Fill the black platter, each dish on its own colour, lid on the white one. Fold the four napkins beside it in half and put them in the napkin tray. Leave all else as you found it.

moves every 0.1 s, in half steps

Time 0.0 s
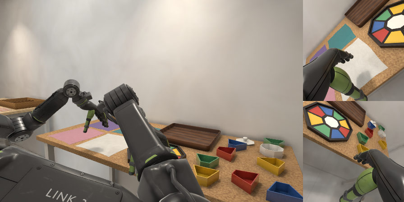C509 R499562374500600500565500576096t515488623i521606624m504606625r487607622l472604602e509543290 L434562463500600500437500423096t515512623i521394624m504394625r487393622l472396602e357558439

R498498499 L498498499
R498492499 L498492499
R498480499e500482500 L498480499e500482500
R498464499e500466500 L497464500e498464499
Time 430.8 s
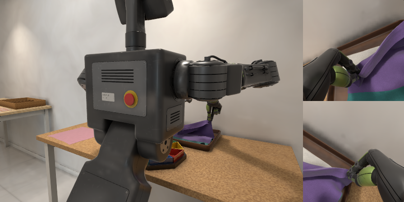C509 R590563511496600509553495585000t515542625i523546624m506551627r490543556l478542551e602497416 L547577523514599496467501406000t514461625i524452625m507451627r490457556l478458551e458549490

L497480518502516499500t506461479
R498496497501500502500 L497480518502514499500
L499480517503512501500
L501478516503510501500
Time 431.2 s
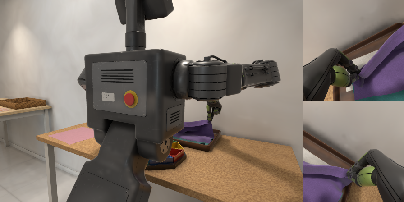C509 R590563511495599509553495585000t515542625i523546624m506551627r490543556l478542551e603497415 L546572528513599496456502410000t514461625i524452625m507451627r490457556l478458551e456546493

R499498498 L502478518503508501500
L502480518501506502500
R499498498501500502500 L503480517503506501500
L505480516503506501500
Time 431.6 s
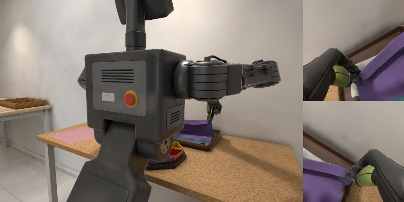C509 R590563511494599510553495585000t515542625i523546624m506551627r490543556l478542551e603497415 L547568532512599497452503412000t514461625i524452625m507451627r490457556l478458551e457543495

R499498498 L505480516503506501500
L505478516503506501500
L502480515
R499498498 L501482513502504499500
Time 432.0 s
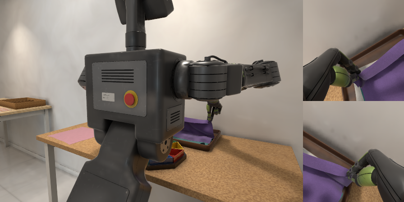C509 R590563511494599510553495585000t515542625i523546624m506551627r490543556l478542551e603497415 L548565536511599497449504414000t514461625i524452625m507451627r490457556l478458551e459540496

L502484511502504499500
R499498498 L503488508503504501500
L502492503
L500494500
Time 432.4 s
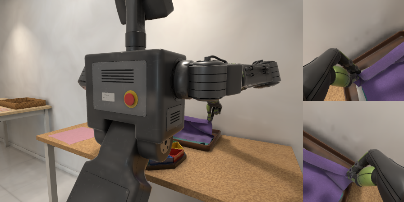C509 R590563511494599510553495585000t515542625i523546624m506551627r490543556l478542551e603497415 L549563538511599498447504415000t514461625i524453625m507451627r490457556l478458551e459538497

R499498498
hold
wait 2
R501496502 L499496503
R503494505 L503494508
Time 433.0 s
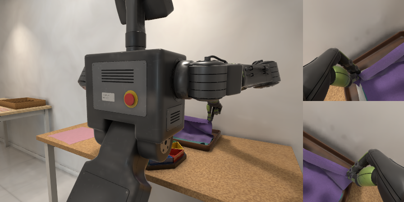C509 R590563512494599510553495585000t515542625i523546624m506551627r490543556l478542551e603497415 L549562538511599498447505415000t514461625i524452625m507451627r490457556l478458551e460538497

R506490510502498499500 L506492513502500499500
R507488512 L507490515
R508488514502500499500 L508490516502500499500
R508488514 L506490517
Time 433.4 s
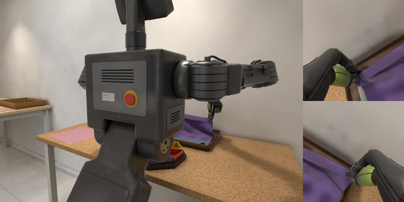C509 R592561515495599511553494585000t515542625i523546624m506551627r490543556l478542551e602497416 L551561542512599499447505415000t514461625i524452625m507451627r490457556l478458551e462536497

R508488514502500499500 L506490517502500499500
R507488512 L507490515
R507490507 L505492511502498499500
R506492506 L503492508
